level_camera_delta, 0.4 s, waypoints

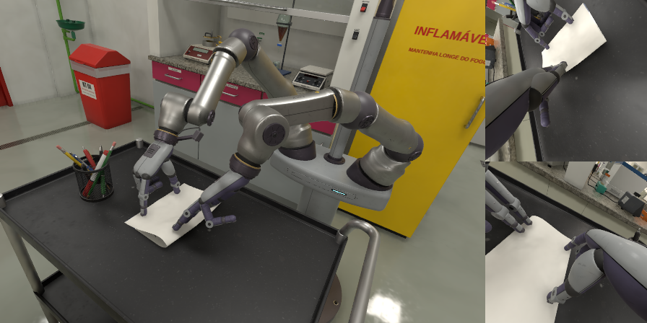R -170 477 564, 15 98 -9, -59 2 -80, 62, tips 19 -5 137, 28 111 138, 6 36 99, -11 31 88. L 16 441 425, 24 88 -40, 92 -33 -19, 34, tips 61 -114 82, 34 -160 104, 5 -170 110, -10 -25 88. Camera 1340, 6 51 86, 99 -11 0

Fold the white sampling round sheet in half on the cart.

R500505501501500500499t500500500i499500500m500500500r500500500 L499522482501499501499t501500499i500500500m500500500r500500500
